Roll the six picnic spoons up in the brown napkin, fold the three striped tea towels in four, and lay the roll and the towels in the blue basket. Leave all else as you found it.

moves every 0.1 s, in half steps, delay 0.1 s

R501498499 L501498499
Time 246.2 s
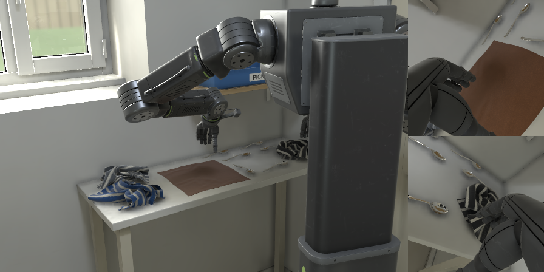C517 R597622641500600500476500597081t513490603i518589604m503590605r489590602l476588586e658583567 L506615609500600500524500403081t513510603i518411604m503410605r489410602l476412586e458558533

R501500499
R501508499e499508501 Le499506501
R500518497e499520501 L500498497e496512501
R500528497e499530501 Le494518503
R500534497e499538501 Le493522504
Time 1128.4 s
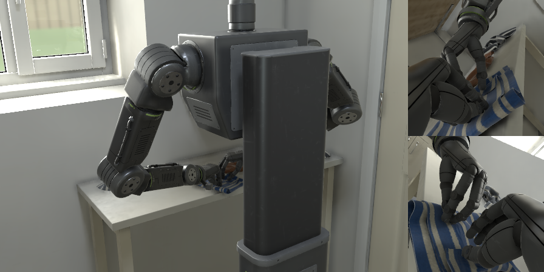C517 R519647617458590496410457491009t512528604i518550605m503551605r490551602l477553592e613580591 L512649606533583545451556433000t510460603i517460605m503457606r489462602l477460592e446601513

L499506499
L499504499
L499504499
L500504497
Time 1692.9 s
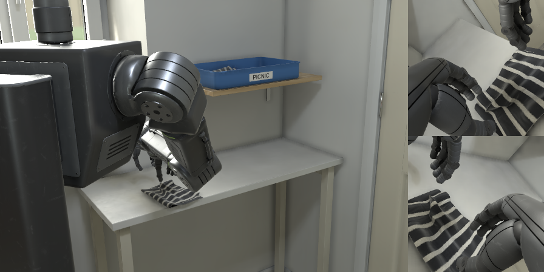C517 R468629580496599513550491586038t512514604i518564605m503565605r489565602l477566592e495587487 L451629602513599498409511460037t513485604i518435605m503435605r489435602l476434592e377575539

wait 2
R501506499e499506501 L500506497e506508500
R502522496e499522501 L500522497e506524500
R502540496e499538501 L500540497e507540502
R500552497e499548501 L501552499e508550500
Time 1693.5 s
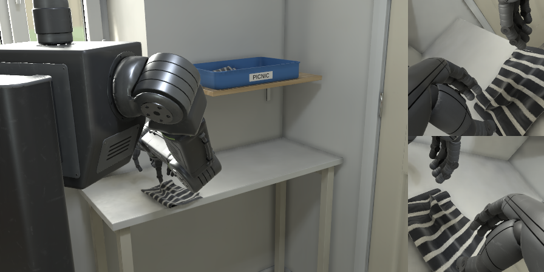C517 R468630580496599513550491586038t512514604i518564605m503565605r489565602l477566592e495588487 L451630602513599498409511460037t513485604i518435605m503435605r489435602l476434592e377576539

R501554499e499552501 L501554499e507552502
R501546499e500552503 L502546496e503552503
R500530497e501538501 L502530496e501538501
hold
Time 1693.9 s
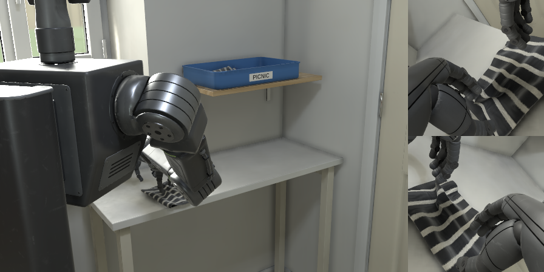C517 R468640580496599512550491586038t512514604i518564605m503565605r489565602l477566592e495597486 L451640603513599498409511460037t513485604i518435605m503435605r489435602l476434592e377585539

hold
hold
hold
hold
R500504494500502500500 L500504492
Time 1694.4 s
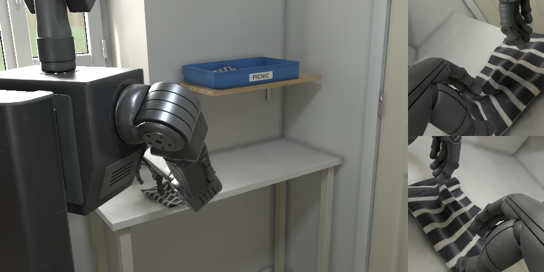C517 R468641580496599513550491586038t512514604i518564605m503565605r489565602l477566592e495600487 L451641602513599498409511460037t513485604i518435605m503435605r489435602l476434592e377587539

R502508490503504500500e506498500 L500508486501500501500
R502512487503506500500e508498500 L500512483
R502514487503506500500t500499500i500501500r500501500e510496502 L500512483
R500516489e506496503 L502512484
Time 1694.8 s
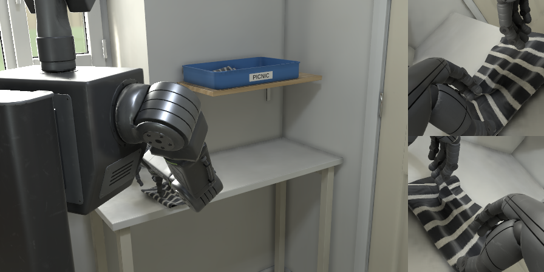C517 R468643579496599514552490585038t512514604i518564605m503565605r489565602l477566592e496600486 L451643601513599498409511460037t513485604i518435605m503435605r489435602l476434592e376588538

R500516492501504499500e503496503 L502514487499500501500
R502516493e504496504 L502516490
R500518494500502500500e503494506 L500518492
R500518494e504492507 L500518494
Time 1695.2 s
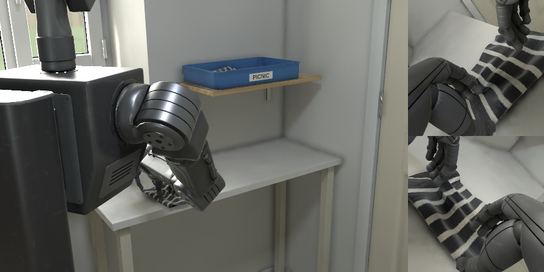C517 R468646578497599515554489584039t512514604i518565605m503565605r489566602l477566592e497599486 L451645599512599498409510460037t513485604i518435605m503435605r489435602l476434592e376589538

R500516497e501492507 L502518496
R503512497e500494506
hold
hold
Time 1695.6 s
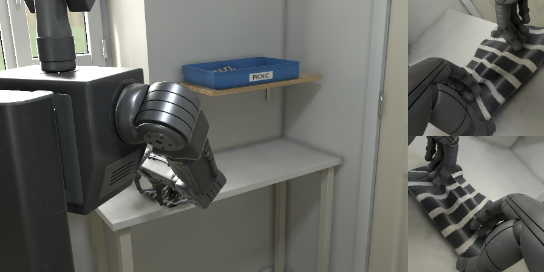C517 R468649577497599514554490583039t512514604i518565605m503565605r489566602l477566592e498599487 L451649599512599497409510460037t513485604i518435605m503435605r489435602l476434592e377590537

L500498497
R500498497
Ri500499500r500499500 Lt500501500
R500500497 L500500497
R500502497 L500502497
R500504497 L502504496
R501506499 L502506496
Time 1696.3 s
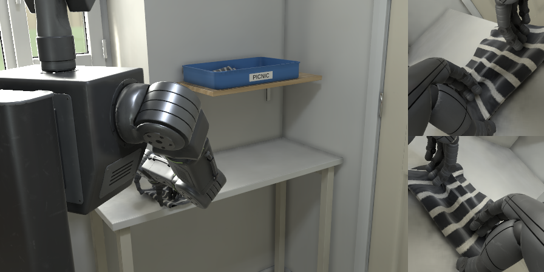C517 R468649577497599514554490584038t512514604i518564605m503565605r489565602l477566592e498598487 L451649599512599498409510460038t513486604i518435605m503435605r489435602l476434592e377590537

R501506499 L502506496
R501506499 L501506499
R499504499 L501506499
R499506499t501500500
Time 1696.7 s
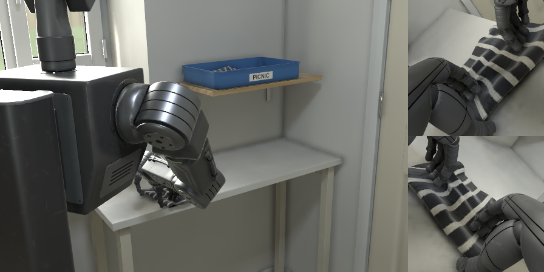C517 R468651578497599514554490584038t512514604i518564605m503565605r489565602l477566592e497599487 L451651599512599498409510460038t513486604i518435605m503435605r489435602l476434592e378591537

Rt501500500 L502506496
R501506499
hold
R501504499t501502500i500498500m500498500r500498500l500499500 Lt500498500i500502500m500502500r500502500l500502500
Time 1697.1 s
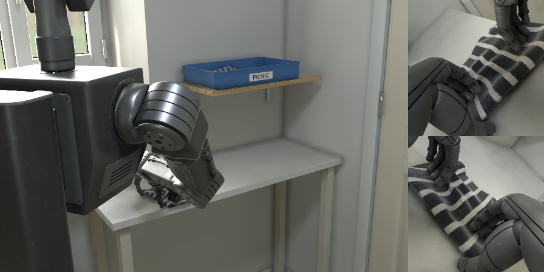C517 R468651578497599514554490584038t512514604i518564605m503565605r489565602l477566592e496598487 L451651599512599498409510460038t512486604i518435605m503435605r489435602l476434592e379591537

Rt501505500i500497500r500494500l500494500 Lt501495500r500506500l500506500
Rt502513498i500493499m500496499 Lt501487498i500506499m500503499
Rt503522495i499490498m500494498r500495500l500495499 L501504499t502479495i500510498m500505498
R503504500t501500500i500500501m500498500r500501500l500501499 Lt501482497m500505499r500503500l501502500
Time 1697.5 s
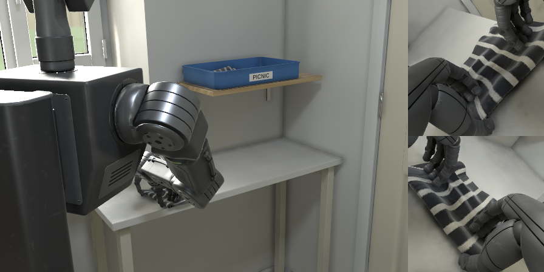C517 R468651578497599514554490584027t513522603i518559605m503562605r489560602l477561592e496598487 L451651599512599498409510460029t513480603i518440605m503438605r489440602l476439592e379591537

Rt500498501i500500501m500498500r500497500l500497500 Lt501486496i500508498m500506499r500503500l500503500
Rt500500501i500497500m500497501r500496500l500496500 L500500494t500496500i500504500r500504500l500504500
R500504497t500504500i500496499m500498500 L499502496t499501501i500501501m500504500r500504500l500505500
Rt500502500m500498500r500496500l500497500 L500504497t499505502i500499501m500502501r500504500l500504500
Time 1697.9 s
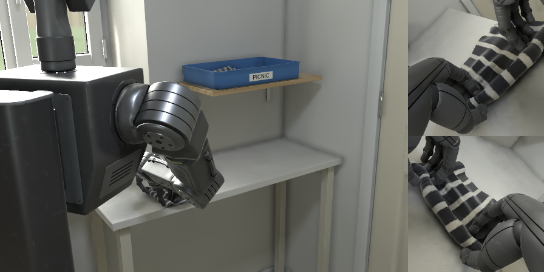C517 R468651578497599514554490584020t513525603i517556605m503560605r489557602l477558592e496598487 L451651599512599498409510460008t514466601i518448603m503443603r489444602l476443592e379591537

Rm500498500r500496500l500497500 Lt499505502i500499501m500502501r500504500l500504500
Rt499498500 Lt499505502i500498501
Rt499498501i500500501m500499501 L500506497t499504501
Lt500503501m500501501r501502500
Rt500498500i500501500r500499500l500501500 Lt500504501i500498501m500500501r500499500l500499500
Rt500496500i500503500m500501500r500503500l500504500 L500504497t500506501i500496501m500498501r500495500l500495500
Rt500495500i500504500r500505500l500506500 Lt499508501i500495501m500497501r500492500l500492500
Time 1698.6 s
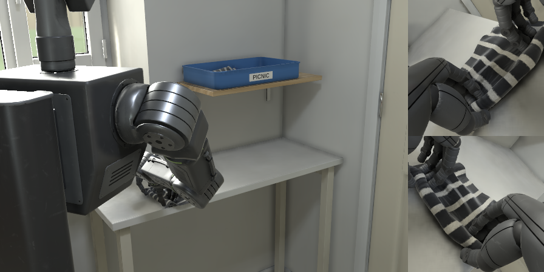C517 R468651578497599515554489584019t513525604i517555605m503558605r489554602l477554592e496598488 L451651599512599498409511460014t513472603i518446605m503445604r489449602l476447592e379591537

Rt500496501l500506500 Lt499508501i500495500m500496501
Rt500495501r500505500 Lt499508501i500495500m500496501
Rm500500501 Lt499509501m500496501
R501506499t500494501r500503500 Li500499500m500496501
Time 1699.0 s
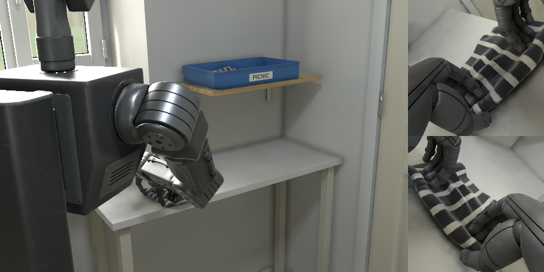C517 R468651578497599514554489584023t513523604i517559605m503559604r489558602l476561592e496598488 L451651599512599498409510460020t513475603i518442605m503443604r489441602l476440592e379591537

Rt500497501i500498500m500499501r500499500l500498500 Lt499505501i500502500m500499501r500502500l500501500
Rt500503500i500497499r500494500l500494500 Lt500496500i500503499m500501500r500505500l500505500
R502504496t501511497i500493498m500498499 Lt501487497i500507498m500503499
Rt502519494i500490497m500495499r500495500 Lt502480494i500510498m500505499
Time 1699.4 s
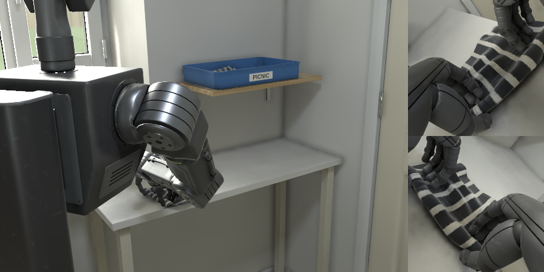C517 R468651578497599514554490584021t513523604i517556605m503558605r489557602l476558592e496598488 L451651599512599498409510460021t513476603i518443605m503442605r489444603l476442592e379591537

Rt502517494m500495499r500497500l501498500 Lm500505499r500502500
R500506497t501513495i500493498m500496499r500497500 Li499506498m500505499r500502500l501502500
Ri500492498m500496499r500497500l500498500 Lt500493498i499507498m500505499r500503500l501503500
R500504497l500498500
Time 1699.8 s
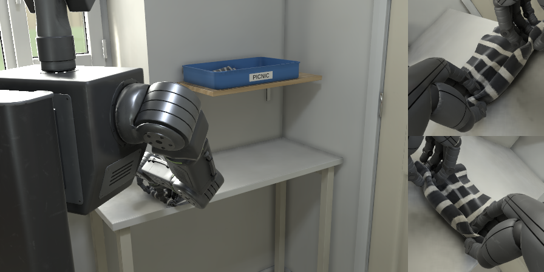C517 R468651578497599515554489584004t515537600i518553604m503555604r489554602l477555592e496598487 L452651599512599498409511460003t515462600i517447604m503445604r490447602l477445592e379591537

R502504496t499508497i499491498r500497500l500498500 Lt500493497i500508498m500505499r500502500l500502500
Rm500496500l500498500 L497506497t500492497m500505499r500502500l500502500
R502506496i499491497m500496499r500497500 Li500509498m500506499
Rt499509496i500490497m500495499r500497500l500498500 L497506497r500502500
Rr500497500 Lt500491496l500501500
Li500509497m500506498r500502500l500502500
Rt500510496r500497500 L499506499i500510497
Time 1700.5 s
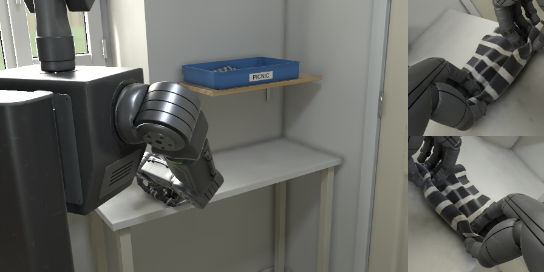C517 R468651578497599515554489584003t515537601i517552605m503553604r489552602l477551592e496598488 L451651599513599498409511460002t515462601i518448604m503447604r489450603l477450592e379591537

Ri500489497m500495499r501496499
Rl500499500 Lt500490496
R502506496t499510496 L497504497
Rt499511495m501495498r500497499l500499500 Lm501506499r500502499
Ri499488496l500499500 L497506497
Lt500489495i499510497m500507498l500501500
Lm500507498
hold
Li499511497
Lr500501500
Lt500488495i500511496r500502500l500501500
Lm500507498
R503500497500500500500 L499502499
R503496497e510496505 L499498499500500500500
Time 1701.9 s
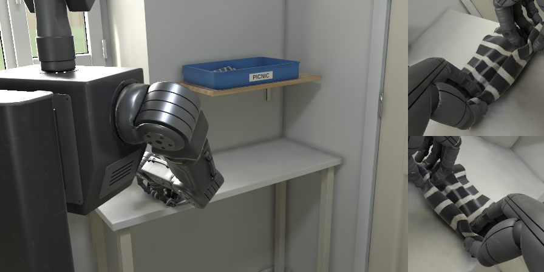C517 R468651578497599515554489584002t516537601i518552605m504552604r490550602l477549592e496598487 L451651599513599498409511460001t515462602i518449605m503448605r489453602l477452592e379591537

R504492496501500499500e514492506 L500492500t500487494
R504488496t499512495m500495499e515488508 L500488500i499511496
R504484496t499509497i499490497m500497500e515486508 L501486499m501507497r500501500l500501500
R506482497503502500500t498503500i499493498m500499500r500499500l500499500e514486509 L501484499501500499500
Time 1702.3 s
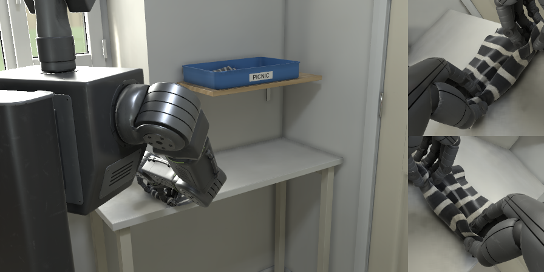C517 R468650578498599515554488584001t516537601i518552605m504551604r490549602l477549592e498598488 L451650599513599498409511460000t515462602i518449605m503450605r489454602l477452592e378591537

R506484497t497501500e514488509 L501484499r500501500
R503484497504500499500e513488507 L501482499501502499500
R503484497t498503499m500498500l500499500e511490506 L501482499501502499500
R504484496503500497500 L503482500
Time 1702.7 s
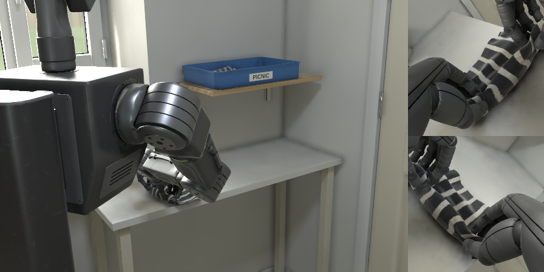C517 R469647578498599517554487583003t516535602i517551605m504551604r489549602l477548592e501596489 L452648599513599498409512460000t516462602i517449605m503451605r489454602l477453592e377590537

R506484497 L503484500
R506486497 L501484501501500499500
R503490497501500499500t498505498m500498499r500499500
Rt498508498i500492498m500497499
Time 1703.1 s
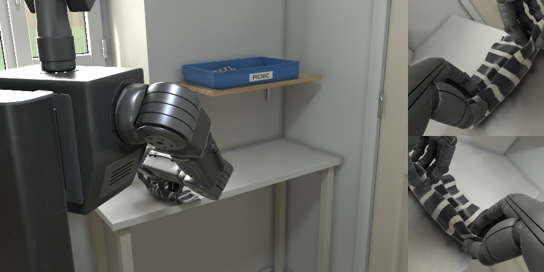C517 R469645578499598518554485583003t516535603i517551605m504550605r489549602l476547592e502595490 L452645600514599499409513461000t516462602i517449605m503451605r489454602l477453592e377589538

Rt499510496i500491497r500498499
Rt499512495i500490496m500496498 L500498497
Rt499514494i499488496m500495498r500497499l500499500
R503498497t499516493i499486495m500494498
L500498497
R502492496l501499500 L500492497
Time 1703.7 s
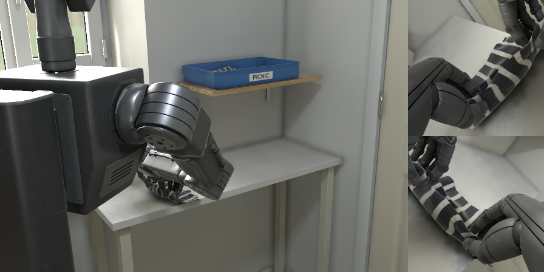C517 R469644578500598518554485583001t516537603i518551606m503549605r489548602l476547592e503595490 L452644600515599499409513461000t516462602i517449605m503451605r489454602l477453592e377589538

R502480496e499480501 L500480497e504482502
R500464497e499464501 L500464497e506466500
R502450496l500499500e499450501 L500450497e506450500
R502440496t499516492e500444503 L500438497e503446503
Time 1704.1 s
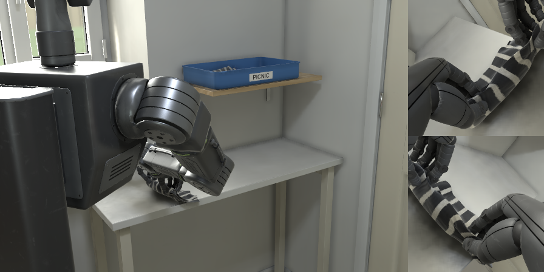C517 R469640578500598518554485583001t516537603i518551606m503549605r489547602l477546592e503592490 L452641600515599499409513461000t516462602i517449605m503451605r489454602l477453592e376587538

R502436496e501444501 L500434497e501444504
R501438499t499513494i499487495e500444503 L500438497e503446503
R500444497t498510496i499489496m500496498e499446501 L500444497e504448502
R500446497t499512495i499487496e499448501 L500446497e504448502
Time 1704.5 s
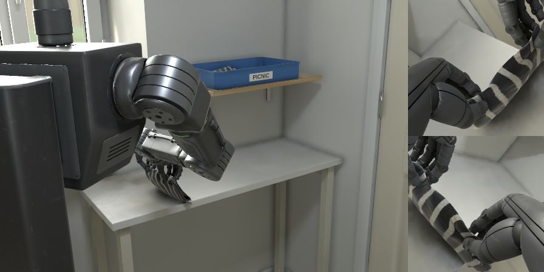C517 R469630578500598518554485583001t516537603i518551606m503549605r489547602l477545592e503583490 L452630600515599499409513461000t516462602i517449605m503451605r489454602l477453592e376577538

R502446496t498509496i499489496e499448501 L500446497e504448502
R502446496t499510495e499448501 L500446497e504448502
R502448496t498507497i499490497m501497499e499448501 L500446497e506448500
R502448496t498509497e499448501 L500448497e507448502
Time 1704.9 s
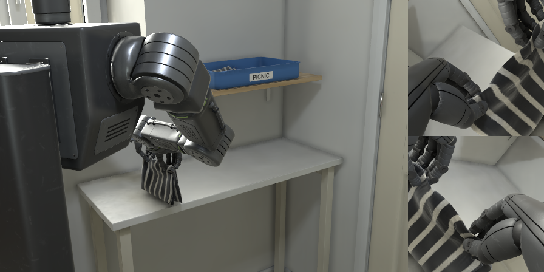C517 R469621578500598518554485583001t516536603i518551606m503549605r489547602l477545592e503574490 L452621600515599499409513461000t516462602i517449605m503451605r489455602l477453592e376568538

R502448496t499511496i499489497m500496499e499448501 L500448497e506448500
R502448496t499512495i499489496m500496498e499448501 L500448497e507448502
R502448496t499515494i499487495m500495498e499448501 L500446497e506448500
R502448496t499517492i500485494m500494497l500499500e499448501 L500446497e507448502
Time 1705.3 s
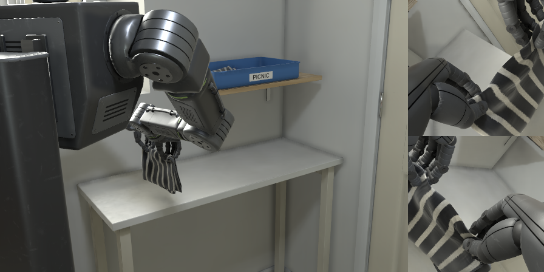C517 R469612578500598518554485583001t516536603i517551606m503549605r489547602l477545592e503565490 L452612600515599499409513461000t516462602i517449605m503451605r489455602l477453592e376559538

R502454496r501498499e496448501 L500454497e508450500
R502466496e494456500 L500466497e511458500
L500482497
hold
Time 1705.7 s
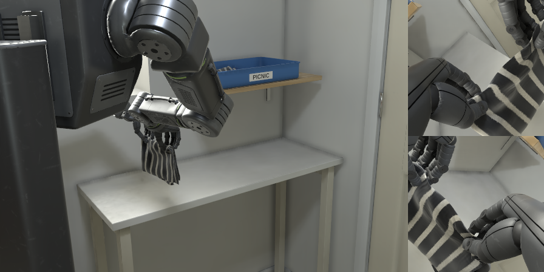C517 R469605578499598518554485583001t516536603i519551606m503549605r490547601l477544592e503556490 L452605600515599499409513461000t516462602i517449605m503451605r489455602l477453592e376551538

Rr500499500
R501496499t499518491
hold
Rr500498499
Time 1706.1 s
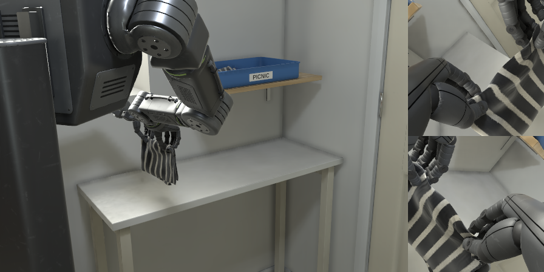C517 R469605578500598518554485583001t516536603i519551606m503549605r490547602l477544592e503555489 L452605600515599499409513461000t516462602i517449605m503451605r489455602l477453592e377550538

hold
Rt498511495i498488496m501496498r500499500 L500496497
Rt498507497i498490497m501497499
Rt498506498i499491497
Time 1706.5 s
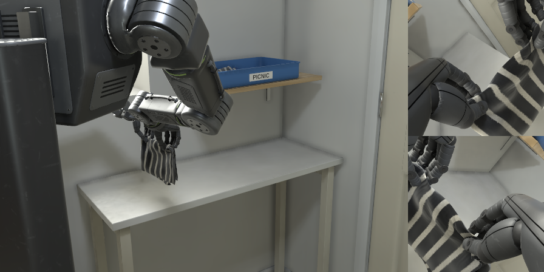C517 R469605578500598518554485583001t516536603i518551606m503549605r490547602l477544592e503555490 L452605600515599499409513461000t516462602i517449605m503451605r489455602l477453592e377550538

Rt498508497i500490497
Rt498511496i500489496m500496498r500498499
Rt498512495
Rt499514494i498487495m500495498
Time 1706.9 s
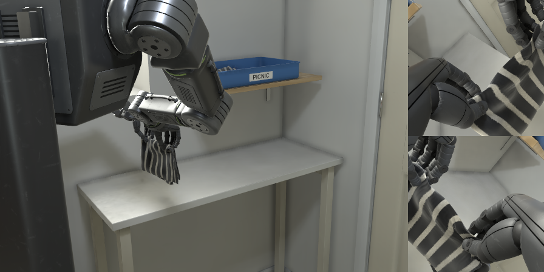C517 R469605578500598518554485583001t516536603i519550606m503549605r490547602l477544592e503555490 L452605600515599499409513461000t516462602i517449605m503451605r489455602l477453592e377550538

Rt499516493i498486495m500494498
Rt499518491i499485494m501494497
hold
hold
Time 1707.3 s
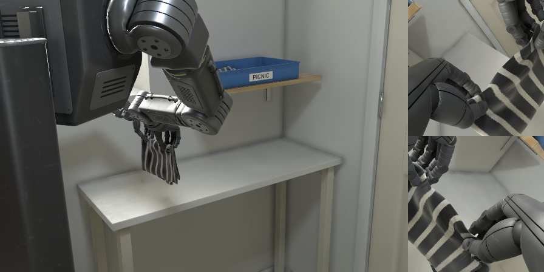C517 R469605578500598518554485583001t516536603i518550606m503548605r490546602l477544592e503555490 L452605600515599499409513461000t516462602i517449605m503451605r489455602l477453592e377550538

R502498496t499517493
Rt498510496i498489496m500496498r500499500
Rt497507498i498491497m500497499
Rt497509497i498490497
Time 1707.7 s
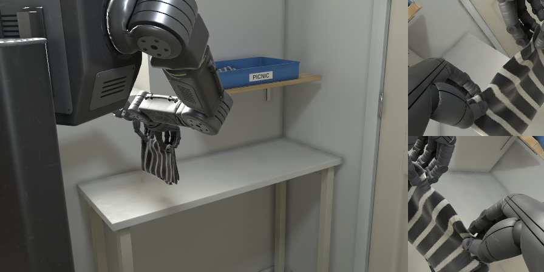C517 R469605578500598518554485583001t517536603i518550606m504548605r489546602l477544592e503555490 L452605600515599499409513461000t516462602i517449605m503451605r489455602l477453592e376550538

Rt498511495i499489496m500496498
Rt498514494i499487495m500495498r500498499l500499500
Rt499516493i499486495m500494498
Rt499518491i499485494m500493497
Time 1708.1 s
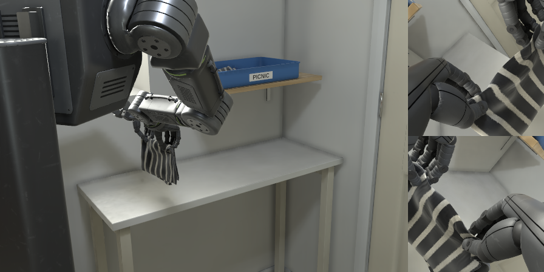C517 R469605578499598518554485583001t516536604i518550606m504548605r489546602l477544592e503555490 L452605600515599499409513461000t516462602i517449605m503451605r489455602l477453592e376550538

Rt499519491i499484494r501498499
hold
R506494495 L503494494501500499500
R517484489504496499500 L512482486503498494500
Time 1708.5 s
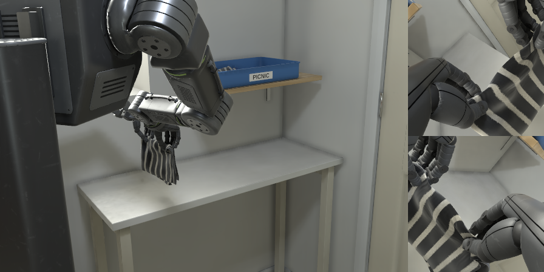C517 R469605578499598518554485583000t516536604i517550606m503548605r490545601l477543592e503555490 L452605600515599499409513461000t516462602i517449605m503451605r489455602l477453592e377550538

R529472484507494496500 L519470479505494490500
R537464481510492493500 L526462475505492487500
R539460480510492493500 L529460473506490486500
R540460481510492493500 L529460473506492486500
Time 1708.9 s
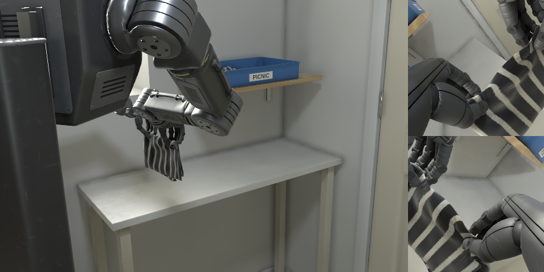C517 R474600576501597522550480584000t516536604i517550606m503548605r490545601l477543592e508555487 L456600597520598502411519458000t516462602i517449605m503451605r489455602l477453592e374550537

R540462481511492495500 L528458474506492486500
R540462481511492495500 L528458474506492486500
R539462480511490495500 L529460473506490486500
R539462480513490493500e550484477 L528460471506490489500i500512496
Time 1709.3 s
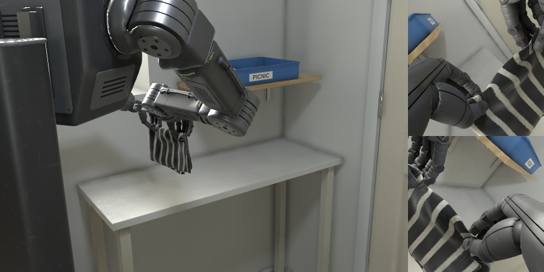C517 R481594574503596529545473585000t516536603i517550606m503548605r490545601l477543592e517555483 L461594593527596507415527455000t516462601i517449605m503451605r489455602l477453592e371551535

R540462481513492493500 L528460471506492489500
R540462481511492495500 L529460473507492487500
R539462483511492495500 L529460473507492487500t499487494r500501500
R539460483511492495500 L529462473507490487500
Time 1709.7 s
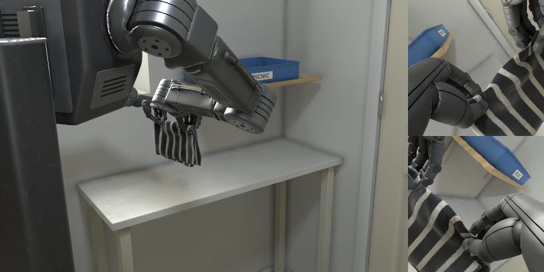C517 R487587571505593536540465585000t516536603i517550606m503548605r490545601l477543592e526552479 L466587589534593512420535452000t516462602i518449605m503451605r489455602l477453592e370553533

R537460481513492493500 L529460473507490487500
R537462481513492493500 L531462471506492489500l500501500
R537462481513490496500i500484494 L531460471509492489500m500506498
R539462483513490496500t499516493i500485495m500495498r500499500 L531462471509492489500
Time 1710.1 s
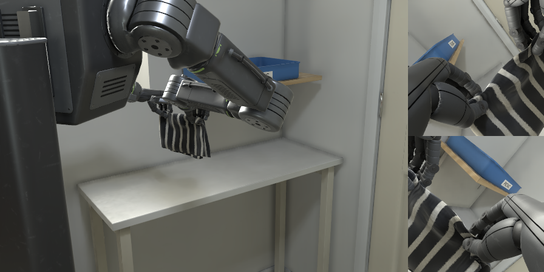C517 R494581569506590543534458584000t516536603i517550606m503548605r490545601l477543592e533550474 L471580585539590518425542449000t516462602i518449605m503451605r489455602l477454592e371556530

R539460483513490496500t499514494i500487495 L531462471509490489500t499487494
R539460483514492495500t497507498i499490497m500497499r499500500e539476471 L531460471507490487500
R536460483513492496500t497508497 L529460473506492489500i499512496
R533460483511494495500r500499500 L528458474507494490500
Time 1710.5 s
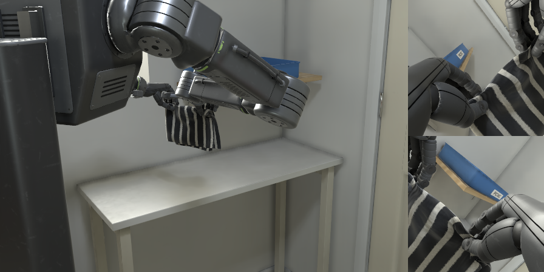C517 R501574567506586550528450582001t516535604i518550607m503548606r489546602l477543592e540547468 L477574581544587524431550447000t516462602i518449605m503451605r489455602l477454592e375561526

R532458484510494496500l500499500 L526458475506494492500i499513495r500501500
R532456484509496497500 L525456477507494493500t499486493
R530456485509496497500 L525456477504496493500
R529454484507496499500 L526454478506496495500
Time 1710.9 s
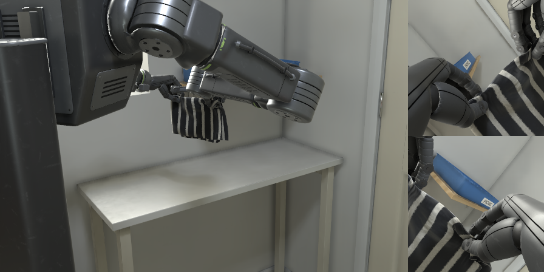C517 R506567564506583555524445580001t516535604i517550607m503548606r489546602l476542592e546543463 L482566577547583529435555447000t516462602i518449605m503451605r489456602l477454592e380565524

R530454485507496499500 L525454479504496493500
R529454484507496499500 L525454479506496495500
R529456484507496496500 L523454478504498493500
R527454485507496496500 L523454478506498495500
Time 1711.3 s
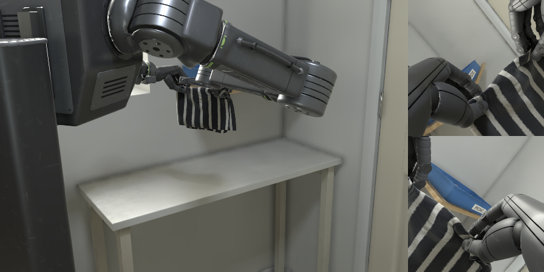C517 R512559562505581559522441578001t516535604i517550607m503548606r489546602l476542592e550539458 L487559574549581533438558447000t516462602i518449605m503451605r489456602l477454592e385566523

R527454485507498496500 L523454478506496495500
R527454485507498499500m501496498e522468477 L523454481506496495500
R529456484507496499500 L525454479504496493500
R529454484507496499500r500498499 L525454479504498493500
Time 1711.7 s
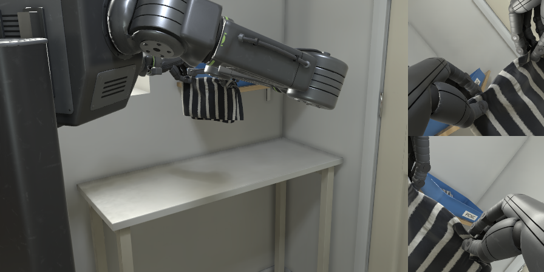C517 R517551560505578562520438576001t516535604i517550607m503548606r489546602l476542592e554535454 L491551571551578536441562448000t516462602i518449605m503451605r489456602l477454592e391567522

R527454485507496499500t498511496i500489496m500495498 L523454478506496495500e531492507
R527454485507498499500t498514495i500488496 L523452478506496495500e526484516
R527454485509496497500t498511495i500489496 L522452479506496495500e521476525
R527454485509496497500t498509497i499490497m500496499 L522454479504498493500e518472530
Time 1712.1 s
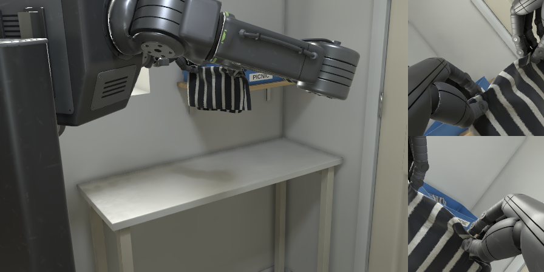C517 R522543558504575566518435574001t516535604i518550607m503548606r489545602l476542592e557529449 L496543567552575540445566449000t516462602i518449605m503451605r489456602l477454592e397566523

R526456487507496499500 L522454479504498493500e516470532
R526454487507498499500t498512496i499489496m501495498 L522454479504498493500e517468533
R527454485507498499500t498515494i499487495 L522454479506496495500e520464533
R527454485507496499500t498517493i499486495m501494497 L522454479506496495500e522462532
